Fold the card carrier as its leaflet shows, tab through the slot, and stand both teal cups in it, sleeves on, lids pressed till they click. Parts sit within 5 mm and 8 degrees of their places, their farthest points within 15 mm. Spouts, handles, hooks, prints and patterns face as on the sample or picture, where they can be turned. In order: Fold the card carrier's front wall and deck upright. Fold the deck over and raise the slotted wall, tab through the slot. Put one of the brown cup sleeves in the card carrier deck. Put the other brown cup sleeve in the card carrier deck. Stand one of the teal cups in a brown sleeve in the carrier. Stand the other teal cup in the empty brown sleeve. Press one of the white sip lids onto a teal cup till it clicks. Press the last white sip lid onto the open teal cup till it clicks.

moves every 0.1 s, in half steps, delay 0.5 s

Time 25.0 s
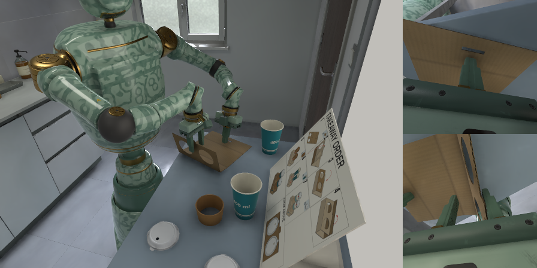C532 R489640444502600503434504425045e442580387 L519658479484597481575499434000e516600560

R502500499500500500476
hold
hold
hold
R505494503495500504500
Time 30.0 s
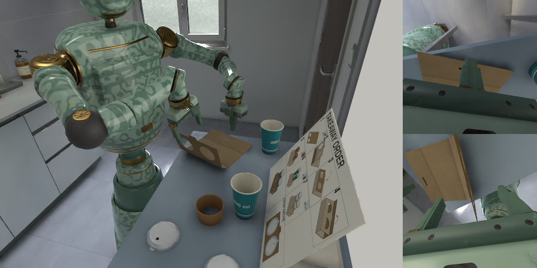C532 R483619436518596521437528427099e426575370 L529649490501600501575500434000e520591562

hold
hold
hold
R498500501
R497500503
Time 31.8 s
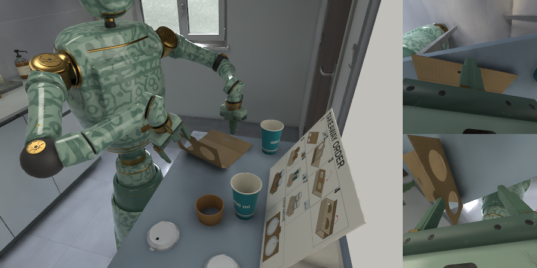C532 R475629426527591531440541431099e404587364 L529654490501600501575500434000e519594561

R549494560
R549504560e560512549
R551516559e554520554
R548526559
R543538553
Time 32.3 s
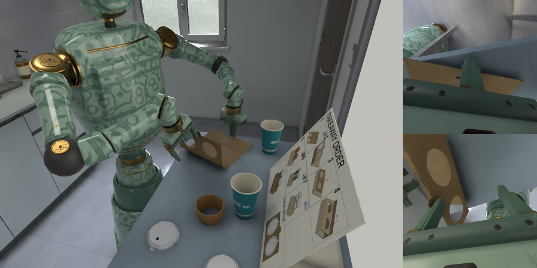C532 R483632435526591532441541431099e415590369 L529659490501600501575500434000e518596560

R539546548
R531550539
R525550532 L501496502
R518546521
R512540514 L498494501
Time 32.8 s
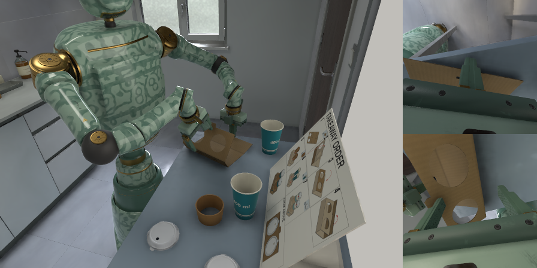C532 R496634450526591532440541431099e431593382 L529659490501600501575500434000e518596560

R507530508 L497492500
R502520506 L496488495
R500510503 L493480492
R498504501 L491474489498500501500
L488468486497498503500
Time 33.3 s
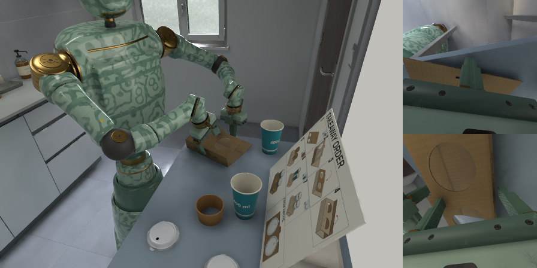C532 R505646460526591532441541431099e437599394 L529658490501600501575500434000e518595560

R500502503 L484468482494500505500
L482470479492500507500
L482474479491500508500
L484484482492500507500
L488490486494500505500
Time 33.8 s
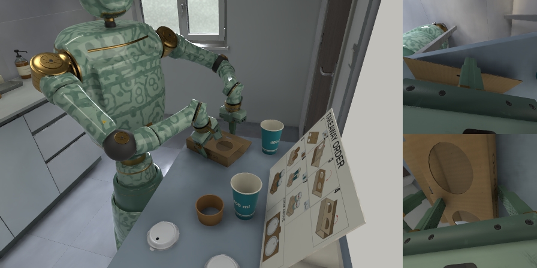C532 R506651461527591531440541431100e437601396 L528654489501600501575500434000e519594560

hold
hold
hold
L495498494498500501500
R500502500500500500500 L492498491497502503500
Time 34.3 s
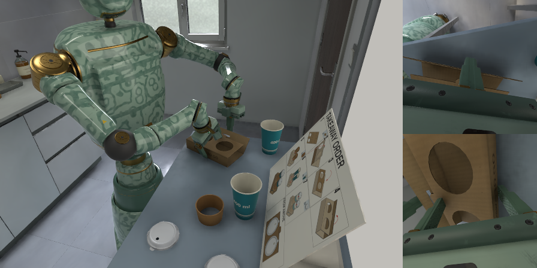C532 R506651461526591531440541431100e437601396 L525648485496600495576500434000e521592559

L488496486495502504500
R500502500498500501500 L484496485494502505500
L483496483494502505500
L483498483494502505500
L484498482494500505500e496514493
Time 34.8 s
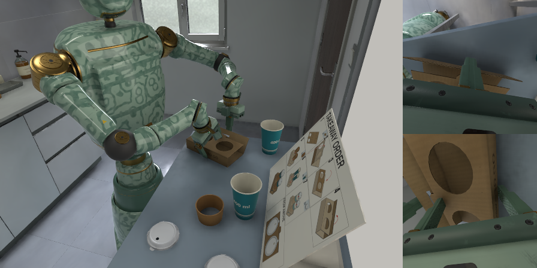C532 R506651461526591531440541431100e437601396 L524647484495600494575500434000e521592559

L486500483492500507500
L488500486492500507500
L490500488492500507500
L490500488494500505500
L491500492495500504500
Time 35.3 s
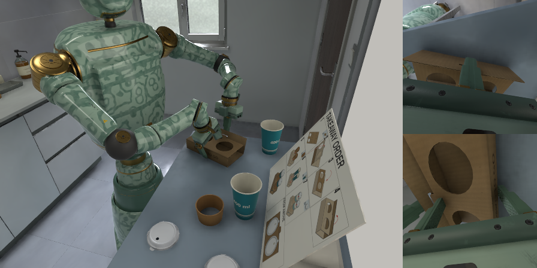C532 R506651461526592530440540430099e437601397 L520646480490599489574500433000e521593558

R500500503503500500500
hold
hold
R498496501500500500500 L500496500
R496488498 L505492506
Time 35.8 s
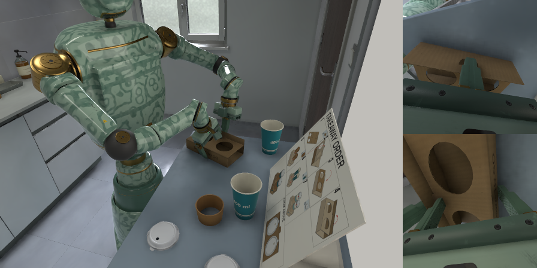C532 R506651461526592530440540430100e437601396 L518646477486598484574500433000e520596557

R491472489 L513478515
R485458476499498498500 L521464521
R485456455493492501500 L537450521499504496500
R487462432489486502494 L554444517499510490525
R490474411483478504500 L577448510500518482500
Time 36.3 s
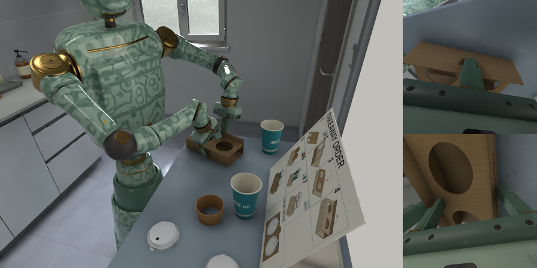C532 R505651461526592531440540431099e437601396 L518646477485597483574500433000e520596558

R492486396478474505494 L593454504502522475500
R496492388474470507494 L602458499502526472500
R496492388475468508494 L605458494504526470500
R496490388475468508494 L603460488505528469500
R494492386477470510494 L602462484505528469500
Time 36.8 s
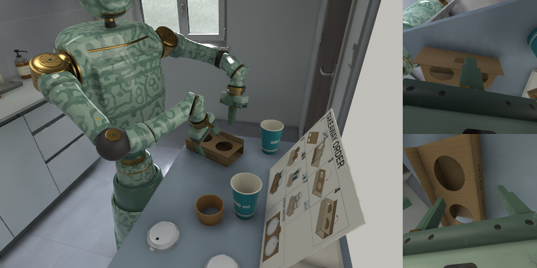C532 R502641450524593527445536424093e435595388 L527635481489598483571496430013e521589561

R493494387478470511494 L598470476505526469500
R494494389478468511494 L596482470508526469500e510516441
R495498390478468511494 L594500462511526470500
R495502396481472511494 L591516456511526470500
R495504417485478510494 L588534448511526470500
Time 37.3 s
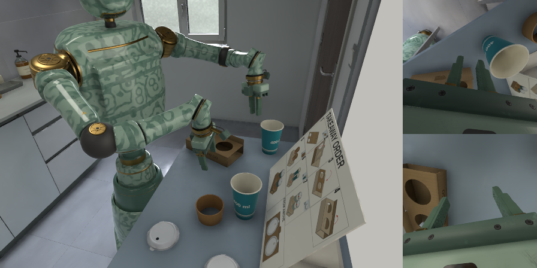C532 R501639421512599511467515407079e432586379 L554624480509599486549483415025e526585555

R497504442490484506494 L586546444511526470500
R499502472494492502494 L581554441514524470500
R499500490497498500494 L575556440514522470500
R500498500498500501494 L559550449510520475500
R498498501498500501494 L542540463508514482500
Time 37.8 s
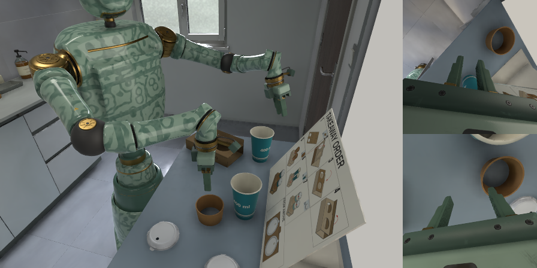C532 R499639393501600495493495400063e429580375 L579623471530595489523482405025e528588540

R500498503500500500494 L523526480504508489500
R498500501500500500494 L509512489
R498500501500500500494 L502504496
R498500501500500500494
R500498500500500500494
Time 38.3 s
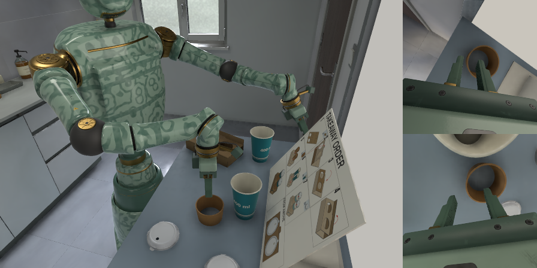C532 R499639387499600492499492400049e429580374 L597636457548588492501490401025e527591520

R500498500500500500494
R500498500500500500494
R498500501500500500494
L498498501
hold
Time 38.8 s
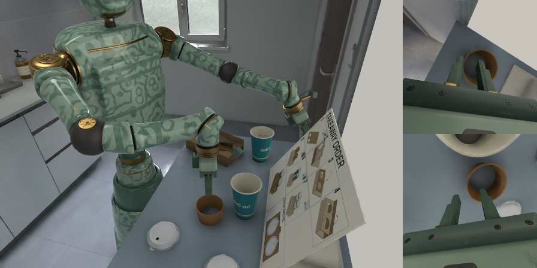C532 R499639387499600491499491400033e430580374 L600639455550586491498491400025e526591516

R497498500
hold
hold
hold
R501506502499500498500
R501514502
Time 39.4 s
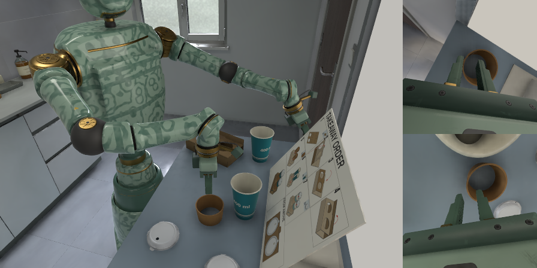C532 R499639387499600491499491400025e430580374 L600639455550586491498491400025e526591516

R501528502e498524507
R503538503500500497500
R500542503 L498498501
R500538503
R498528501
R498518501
